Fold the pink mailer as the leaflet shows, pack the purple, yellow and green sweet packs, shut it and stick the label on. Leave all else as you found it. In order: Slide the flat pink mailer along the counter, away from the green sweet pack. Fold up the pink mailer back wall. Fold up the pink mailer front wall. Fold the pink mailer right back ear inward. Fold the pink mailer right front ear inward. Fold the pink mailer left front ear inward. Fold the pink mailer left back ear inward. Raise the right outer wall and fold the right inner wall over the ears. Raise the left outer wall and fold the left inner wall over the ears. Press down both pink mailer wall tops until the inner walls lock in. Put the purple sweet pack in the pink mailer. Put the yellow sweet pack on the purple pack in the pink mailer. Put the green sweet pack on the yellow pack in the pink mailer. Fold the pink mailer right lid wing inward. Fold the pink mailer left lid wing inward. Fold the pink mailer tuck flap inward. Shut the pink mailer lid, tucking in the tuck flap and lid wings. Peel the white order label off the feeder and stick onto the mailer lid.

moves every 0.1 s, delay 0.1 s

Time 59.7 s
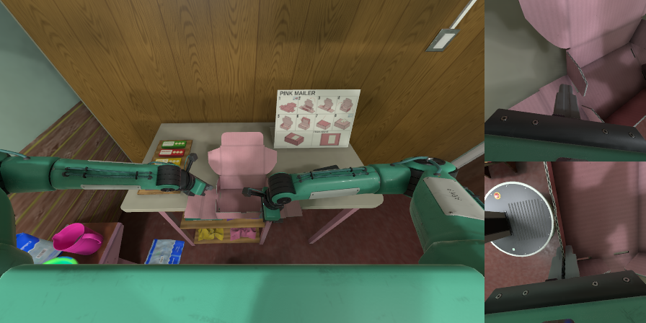C550 R517656313483598502499498600003e618588310 L465651340545584531579479442000e358568299 E500550

L499489487495487504500
L499487483494485505500
L500487485493485506500
L502490494491486507500
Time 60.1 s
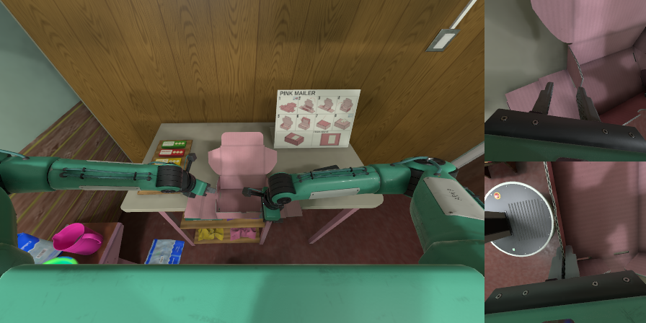C550 R517656313483598502499498600003e618588310 L464647336536587532587480455040e359568299 E500550

L505492503489487507500e522490525
L507494511487489507500
L508494515486490507500
L508494516486491507500
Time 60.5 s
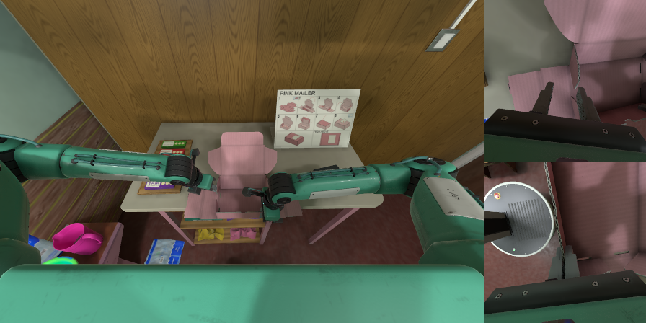C550 R517656313483598502499498600003e618588310 L465644336522595524596484475040e366565308 E500550

L509494515486491507500
L509494515487491507500
L509494516487491508500
L508494516486491508500
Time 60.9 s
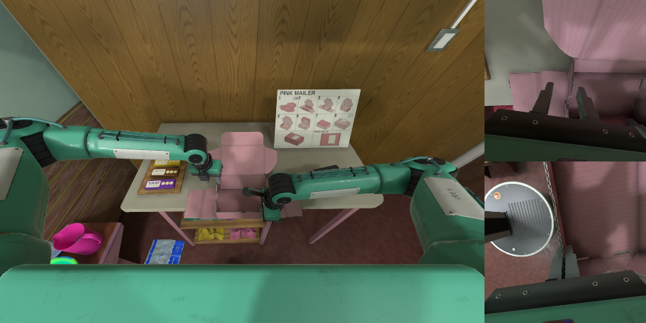C550 R517656313483598502499498600003e618588310 L469642343510599506599491490040e377561317 E500550

L508494515487492507500
L505495509492494504500
Le507498504
hold
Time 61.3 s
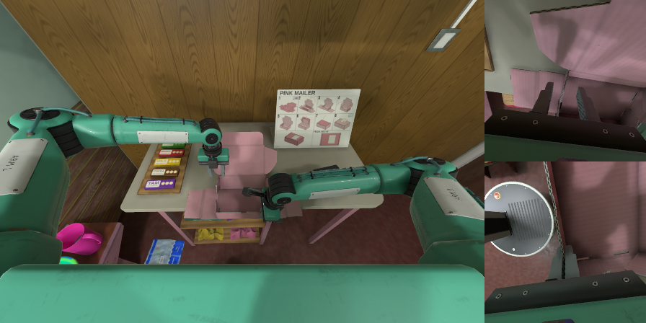C550 R517656313483598502499498600003e618588310 L472640349500599489600500503040e387560323 E500550

hold
hold
hold
L500509493
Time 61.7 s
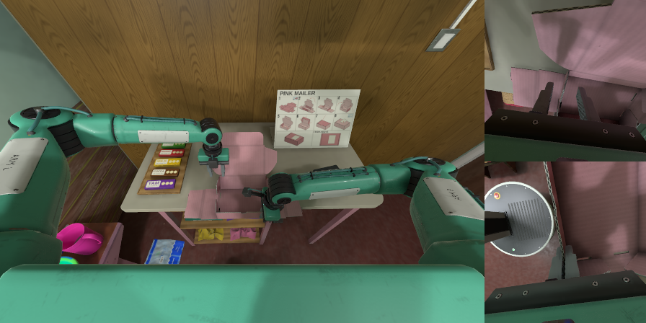C550 R517656313483598502499497600003e618588310 L472640349500599489600500503040e388560324 E500550

L500519486501501500500
L500525482
L499523483502501500500
L499514489
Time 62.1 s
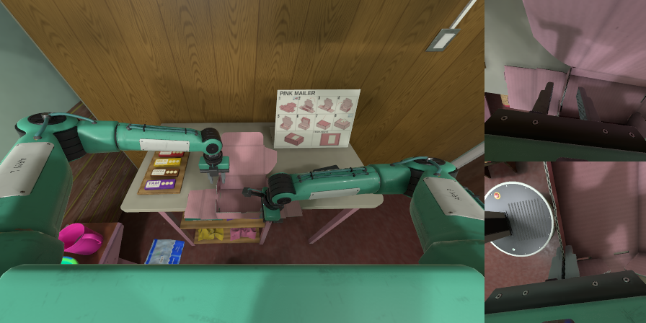C550 R517656313483598502499497600003e618588310 L472648344500600490600500502040e387564323 E500550

L500505495
hold
hold
L501499499500500500460
L502499499
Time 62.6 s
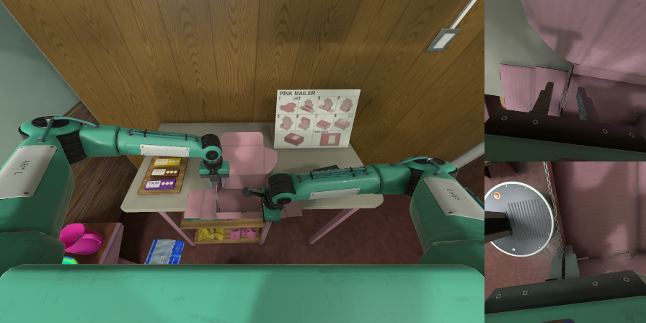C550 R517656313483598502499497600003e618588310 L472650342500600492600500501040e387566323 E500550

hold
hold
hold
R500499499500500500540 L499501497506499500500e499496500
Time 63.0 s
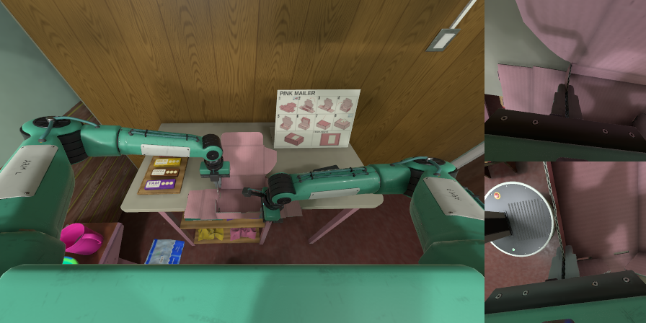C550 R517656313483598502499497600003e618588310 L472650342500600491600500501002e387566323 E500550

R500496499500500500540 L499503494513499501500
R502480499499500500540 L499505493517500501500
R505463500498501501540 L500505492516501501500
R511459501497505502521 L500506491515501501500
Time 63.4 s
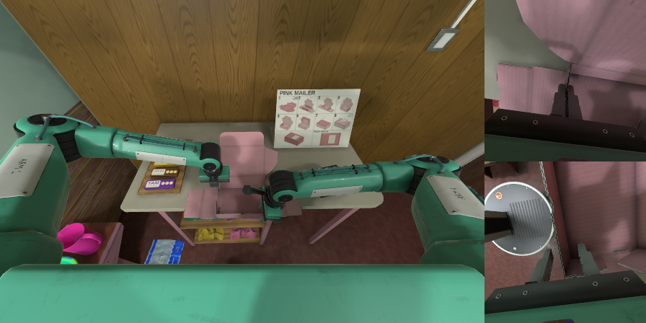C550 R518650313483598502499498600053e618587311 L472651341500599510600500502002e386564323 E500550

R519467501497512503500 L500506491515500501500
R529484501497520505500 L501507490515500501500
R536498501497527507500 L501506490515500501500e503511501
R540506501497530508500 L501506491515501501500e506511502
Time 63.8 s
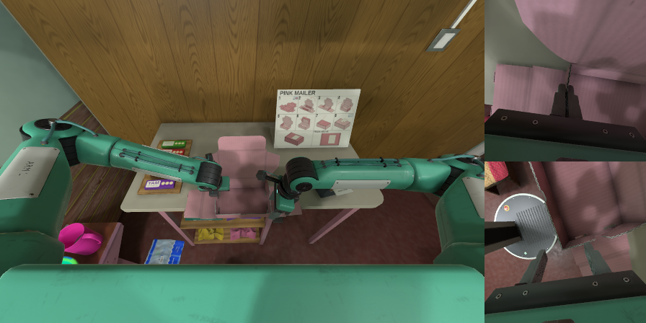C550 R529640314476597502525504597064e634580299 L472653337499593537600500502002e386568322 E500550

R540507501497530508500 L501505491514501500500e506512501
R539506502498530508500 L500505493509500500500
R539507502498531508500 L500505496504500500500
R538509502497530509500
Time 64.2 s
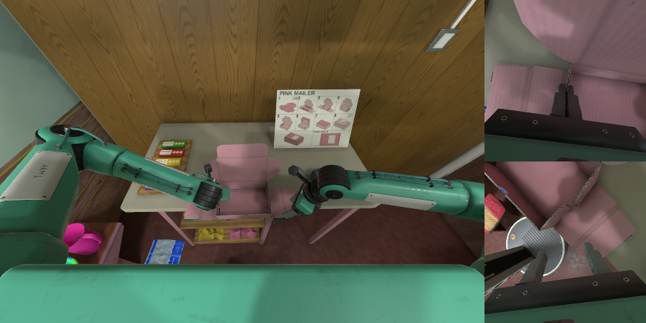C550 R543643315468594510558511581064e646578282 L472654336499587550600500502002e387572323 E500550

R537512502497529511500
R536515503498529512500
R536516503499529512500
R536516503499529512500
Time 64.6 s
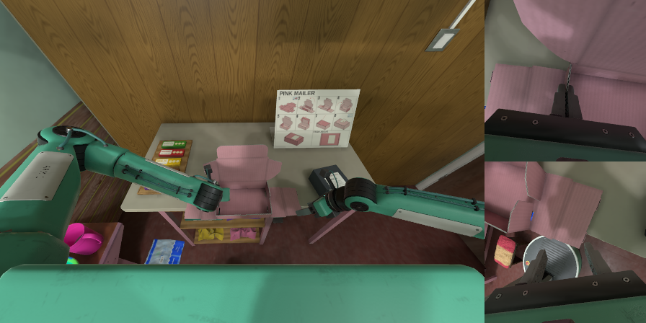C550 R559649316460589522583525549064e655572260 L472654336499586551600500502002e388573323 E500550

R536517503499528513500
R536518503499528513500
R532520503499527513500
R515526503499518510500
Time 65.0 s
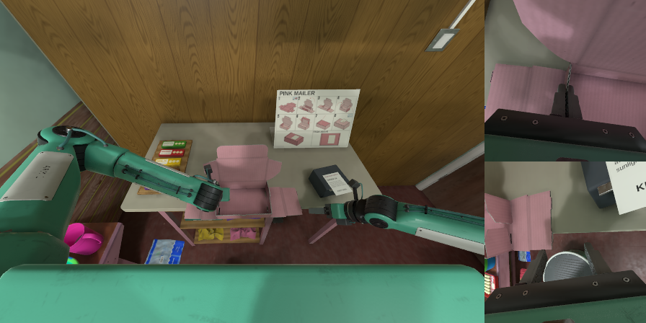C550 R576657318456580540589544508064e659564244 L472654336499586551600500502002e388573323 E500550

R497533504499508507500
R486536505500502505500
R484533504500501505500e492529520
R489521502e495518513
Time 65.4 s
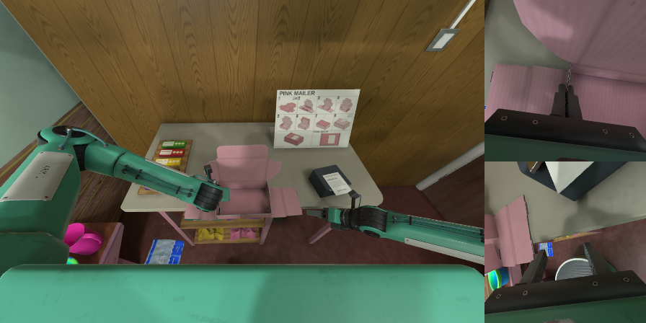C550 R573672319452576543585553501064e657574250 L472654336499586551600500502002e388572323 E500550

Re498506506
R499500499
hold
R497498499
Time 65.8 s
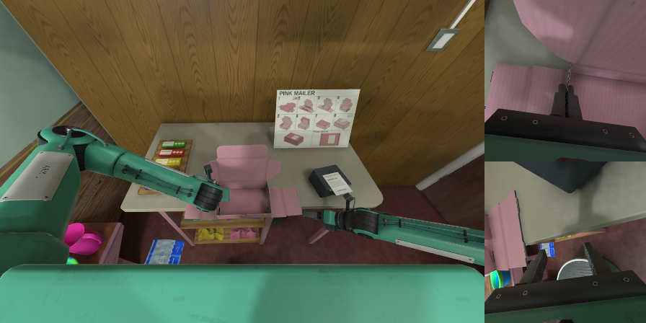C550 R572674320451576543585553501064e657575251 L472654336499586551600500502002e388572323 E500550

R490492501500499500500
R482485502500498500500
R483476502499498499500
R488468500498498499500
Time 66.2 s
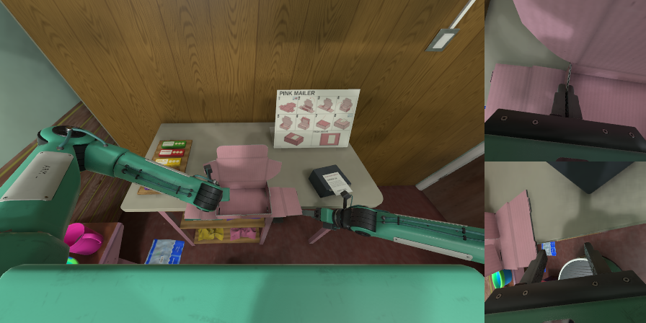C550 R568670321451576542585553502062e656575252 L472654336499586551600500502002e388572323 E500550

R486462500497497499500
R482461500495497498500
R477462499493496498500
R472464498491494498500
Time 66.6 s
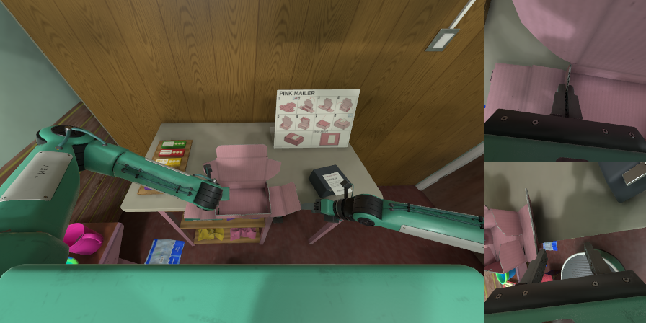C550 R563655321451580536586551502063e657570252 L472654336499587550600500503002e388572323 E500550

R466467498489492498500
R462471498487492498500e487507543
R458478498486492498500e480512552
R456486498486492497500e476515556
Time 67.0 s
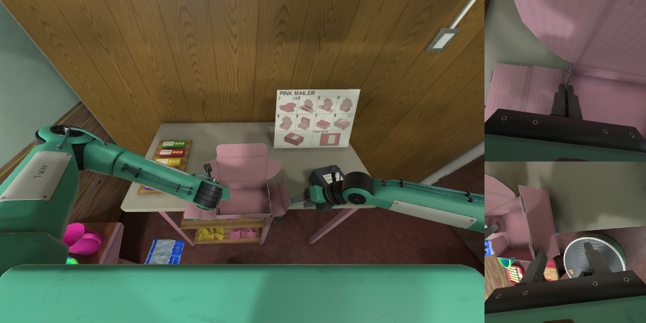C550 R547642320451586515587549503064e653573269 L472654336499586551600500503002e388572323 E500550

R456497498486492498500
R458505498488494498500 L500503498
R462512498492496499500
R467515498496497499500
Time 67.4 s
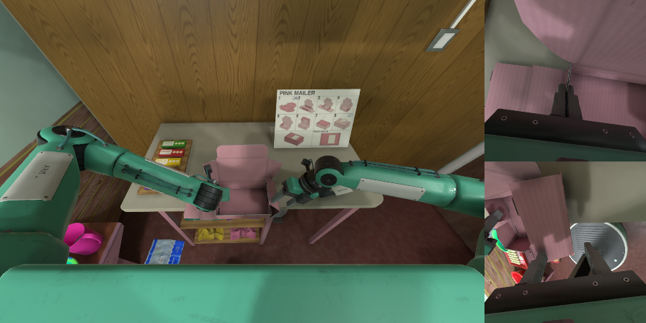C550 R532642320453588497588547503064e644578285 L472654336499586551600500502002e388572323 E500550

R480511498
R492504498499500500500
hold
hold
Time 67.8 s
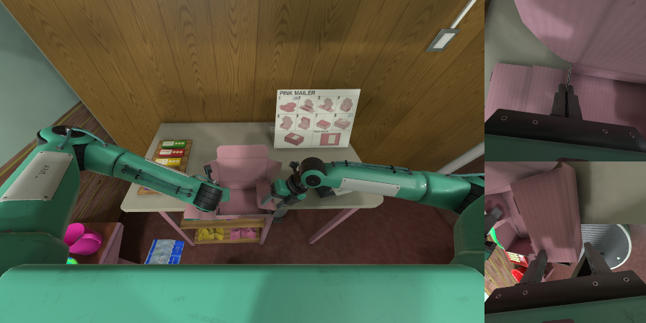C550 R525646319453588493588547503064e637583293 L472654336499586551600500502002e388572323 E500550

R496503499500500499484
R491506499500500497500
R491509499500499491500
R495511499501499485500
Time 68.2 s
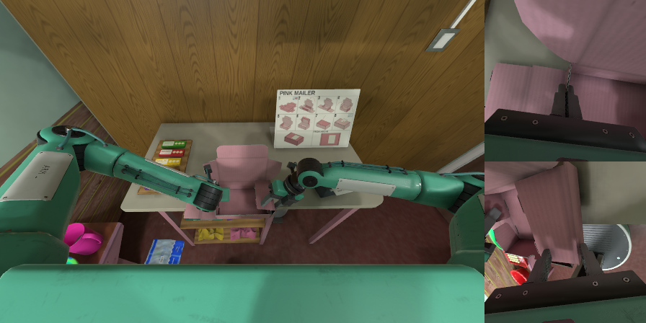C550 R523647319457590493590543503049e634585296 L472654336499586551600500502002e388572323 E500550

R498513499501500481500e472500530
R500515499500500481500e470501529
R502518499500500480500e469502528
R504523499500500480500
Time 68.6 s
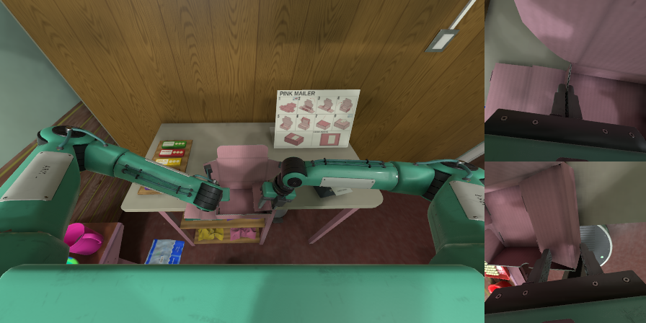C550 R522650320476597495597524504048e626585305 L472655336499586550600500502002e388572323 E500550

R510530499500500481500
R517537500499501483500
R500501502500500500500 L500501502500500500500
R500501503499500502500
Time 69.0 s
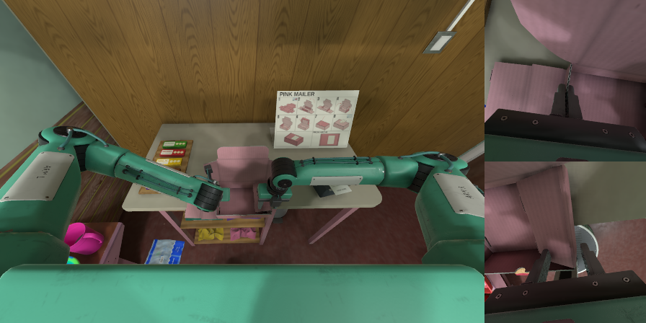C550 R523650321490599498599511505051e620584313 L473654337500585552600499501002e389573325 E500550

hold
hold
hold
hold
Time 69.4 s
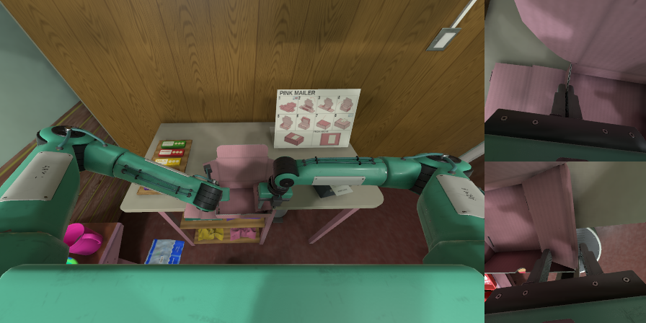C550 R522650320486599497599514505048e621584309 L472654336499586552600500502002e388572322 E500550

hold
hold
R499500500500492499510
R498500501500485499500
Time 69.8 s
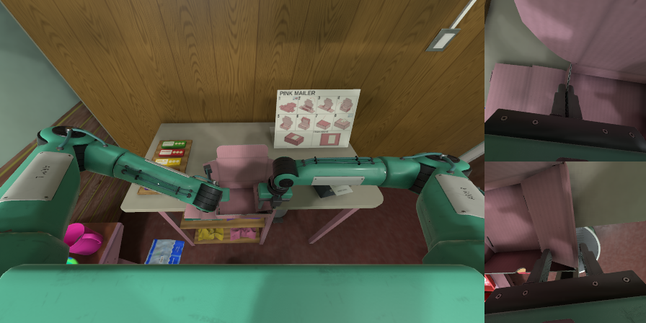C550 R522650320487599497599513505048e620584310 L472654336499586552600500502002e388573322 E500550

R497500502500481499500e493492508
R497500502500481500500 L500501499
R498500502500481500500
R498500502500481500500
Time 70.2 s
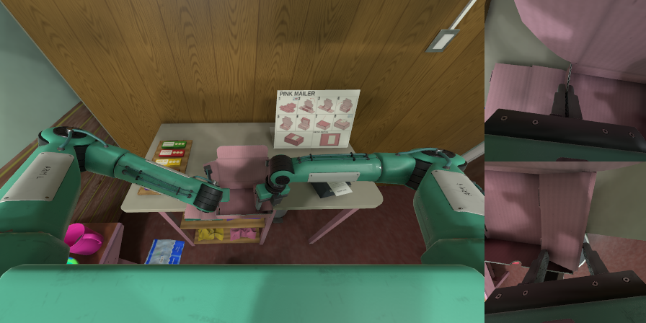C550 R521650321489599493593512534059e618582313 L472655336499586551600500502002e388573322 E500550

R497499503501481500500
R496499503501480500500
R495499503500480500500
R494499504500480501500
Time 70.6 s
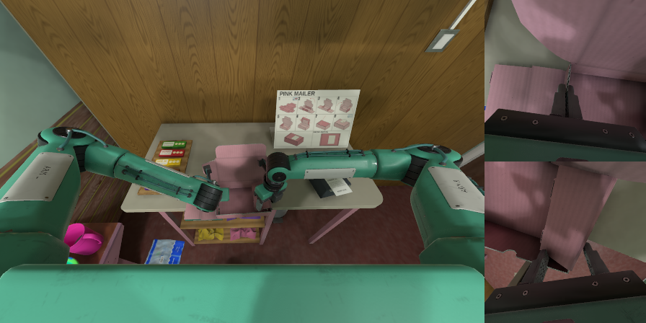C550 R521650322494599490581511558060e615580315 L471655336498586551600500504002e388573322 E500550

R493499504501480502500 L504501498
R492499504501479502500e491494508
R491499503501478503500
R490499501500476503500
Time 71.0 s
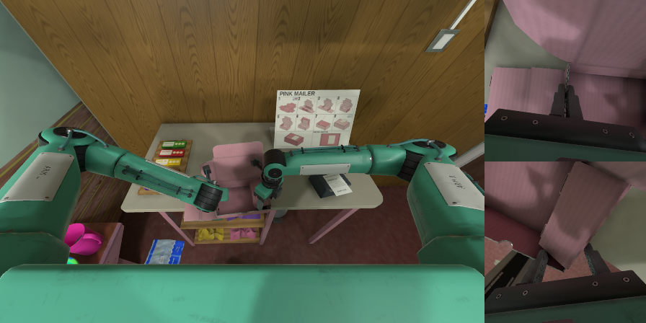C550 R521650324497599489569510571062e613579317 L470655336495586551600502506004e388573322 E500550

R489499499500471504500 L508502499
R488499498500468505505 L509502500
R487499498500467505500
R486499501501471505500 L509502500
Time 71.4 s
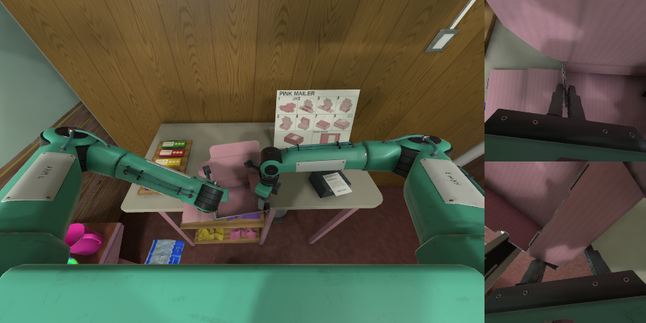C550 R521650325501599487547511587060e610577320 L469655336494585552600503507009e388573323 E500550

R486499504501476505500 L510502497
R486499504501479505500
R488498503501492505500
R490498501501505505500e502500499
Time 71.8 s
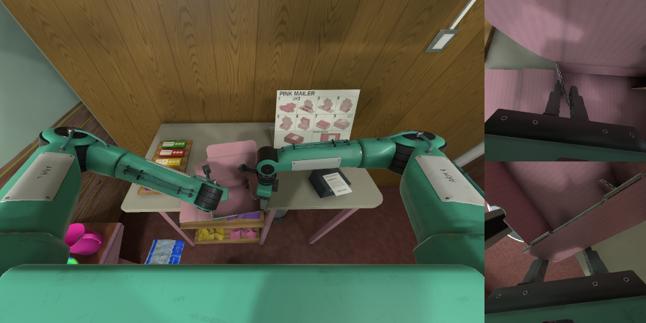C550 R520650326505599487525511596058e607576321 L469655337493585552600503508016e388573323 E500550

R493497499501513505500
R495497499501515504500
R497497499502517504500
R498498499502517504500
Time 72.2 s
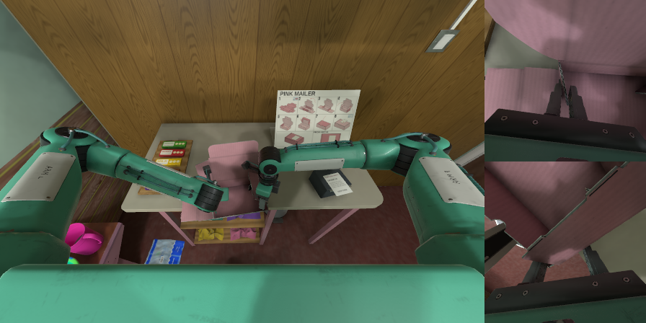C550 R521650325501599487546511588059e610576320 L470655337495585552600502506011e389573323 E500550

R498498498501518503500
R499498499500518502500
R498498500500512502500
hold
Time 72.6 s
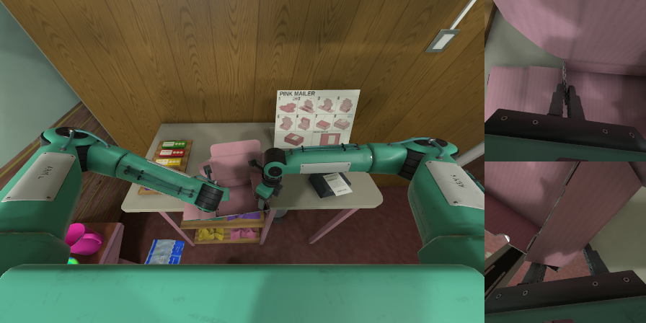C550 R522650325497599489563511577059e613578318 L471655337495585552600502506007e389574323 E500550

R497499501
hold
hold
hold
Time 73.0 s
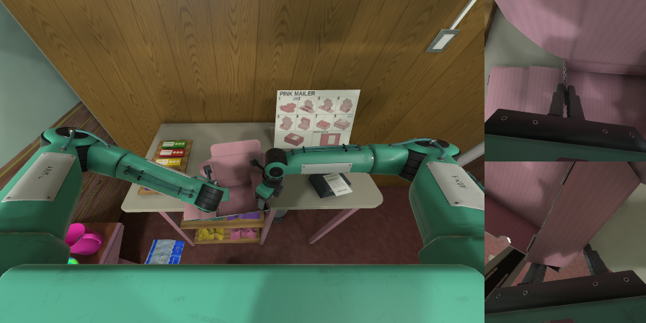C550 R522650324496599489564511576059e614578317 L471655337495585552600502506007e389574323 E500550

hold
hold
R504497499501501500500
R509495497502500499500
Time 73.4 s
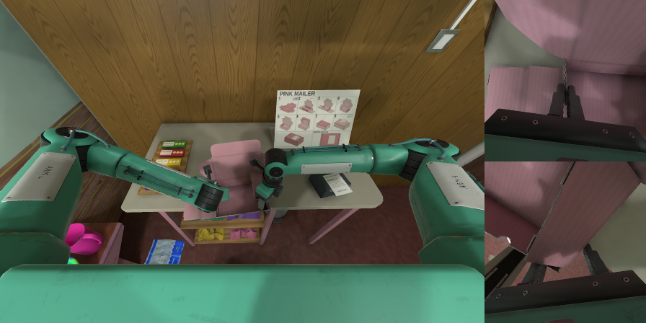C550 R522650324496599489564511576059e614578317 L471655337495585552600502506006e389574323 E500550

R510488497
R509479498
R508471500
R508471500e507482498
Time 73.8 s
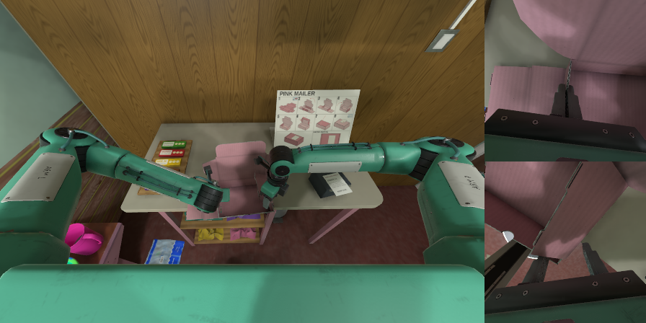C550 R526644324497600491564509576058e617575315 L472655336499585552600500503002e388574322 E500550

R504483499
R501494499
hold
hold
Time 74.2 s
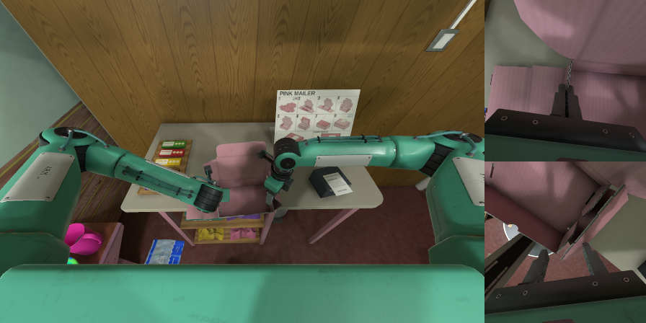C550 R528638324497600491564509576058e620570314 L472655336499585552600500502002e388573322 E500550

L500499499500500500500
hold
hold
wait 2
R501498499499500501500
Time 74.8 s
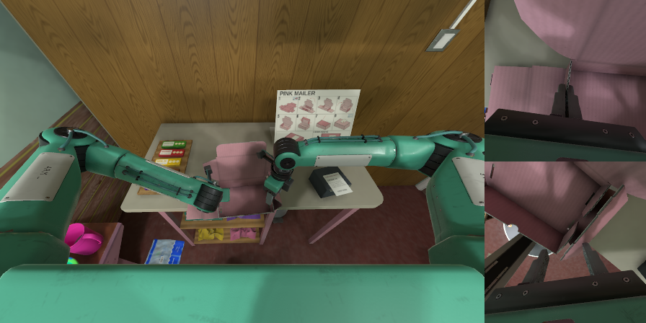C550 R528638324497600491564509576058e620570314 L472655336499586552600500502002e388573322 E500550

R502495500
R505487500499503503500
R509481499499507504500
R513485498499511506500
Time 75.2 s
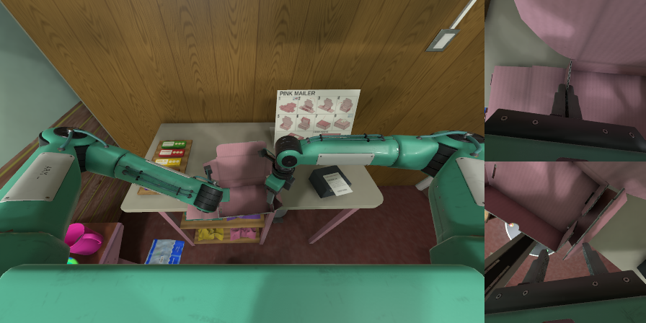C550 R529636324495599490565511575058e622569313 L472655336499586552600500502002e388573322 E500550

R513494496498514508500
R513499496498516509500
R513499497499517509500
R512499497499516508500
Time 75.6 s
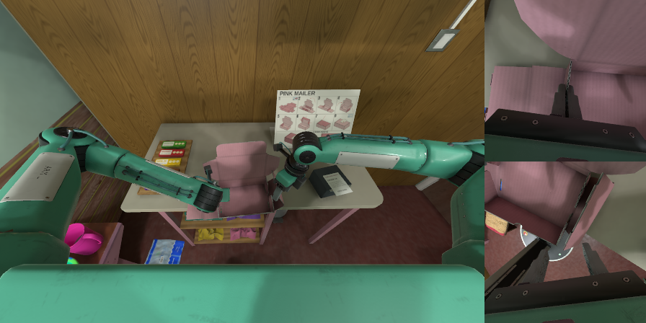C550 R535632323480598490578522559058e635569300 L472655336499586552600500502002e388573322 E500550

R512499497498516508500
R512499497498516509500
R513499497499516509500
R513499496499516509500
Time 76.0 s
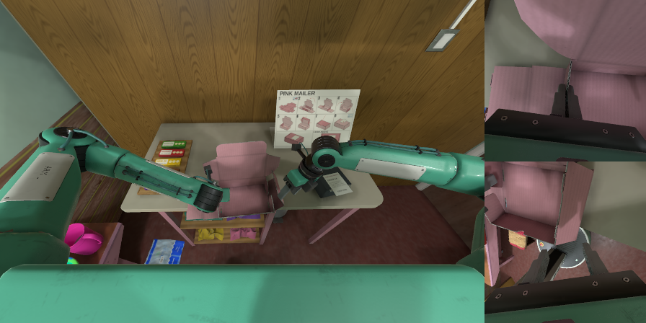C550 R539632322468595494585531542058e642570291 L472655336499586552600500502002e388573322 E500550

R513499497499516509500
R512499498498516509500
R513499498498516508500
R513498498499516508500
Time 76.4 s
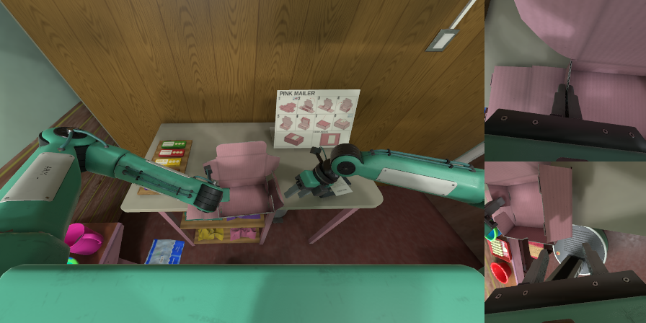C550 R545631322455590501588543521058e650570277 L472655336499586552600500502002e388573322 E500550

R512498498499515508500
R507498498499509505500
R502499499500504502500
hold
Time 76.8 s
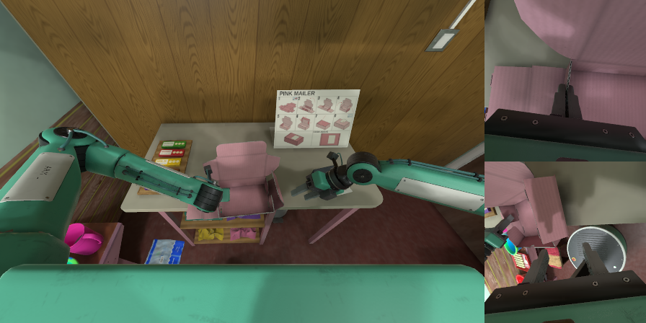C550 R550631321447585509585552503058e654568266 L472655336499586552600500502002e388573323 E500550

R499500500500500500500
hold
hold
hold
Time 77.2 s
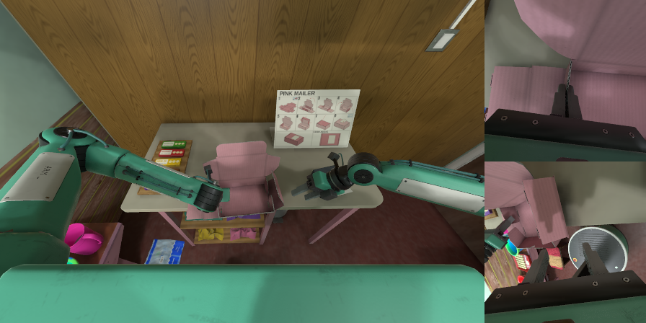C550 R550631321447584509585553503058e654568266 L472655336499586552600500502002e388573322 E500550

hold
R498498499
hold
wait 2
R492498494504489496500e496499513
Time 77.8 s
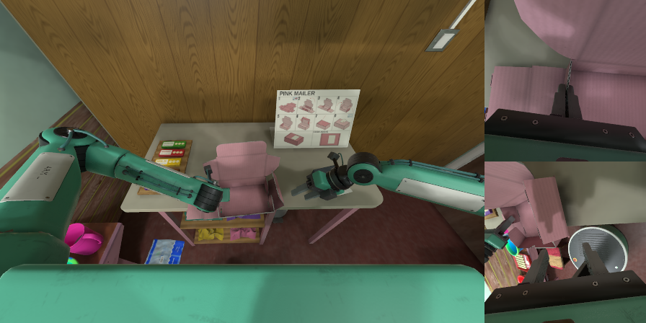C550 R550631321447584509585553503058e654568266 L472655336499586552600500502002e388573322 E500550

R486496489508478492500
R482495487511472490500
R483496487511472490500
R483495488510472490500
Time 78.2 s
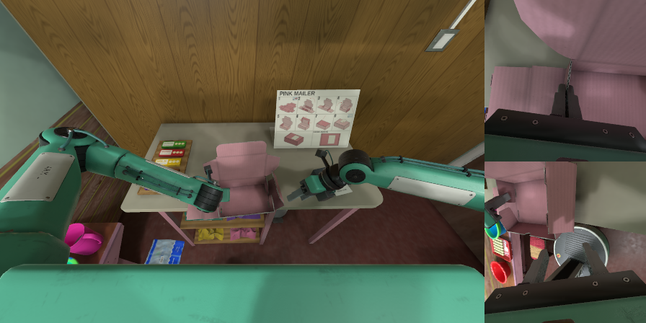C550 R544630317456590504583539539058e651568276 L472655336499586552600500502002e388573322 E500550

R483495488510472490500
R483495489510472490500e482500534
R483496489510472490500e480498535
R480500492510472491500e476500537
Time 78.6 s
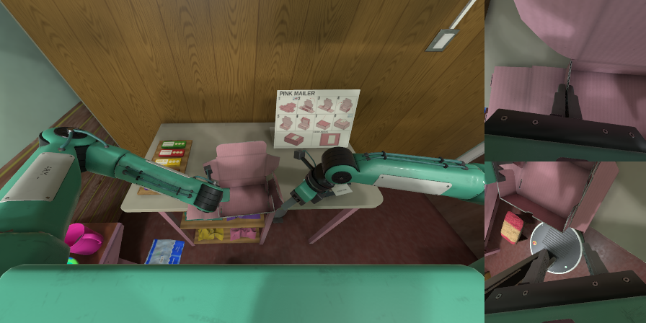C550 R538628313467594502568523570058e645569286 L472655336499586552600500502002e388573322 E500550

R476504495510472492500e471503539
R473508498509471493500e468504539
R472509501509471494500
R471510502509471494500
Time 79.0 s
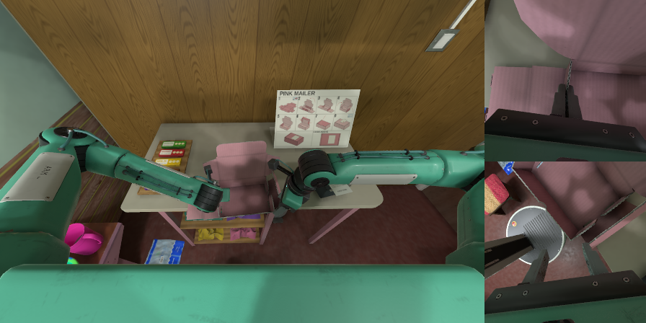C550 R526631312478597504530503595058e630570305 L472655336499586552600500502002e388573322 E500550

R471512502509472494500
R476519502508477496500
R482526502507483497500
R489532503506491499500
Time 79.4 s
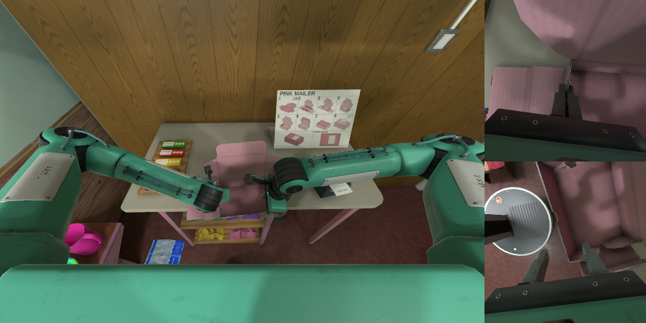C550 R517637313482598507499492600058e619572314 L472655336499586552600500502002e388573322 E500550

R495535503506496501500e493518500
R498536504505499502500
R498533503505499502500
R498521502
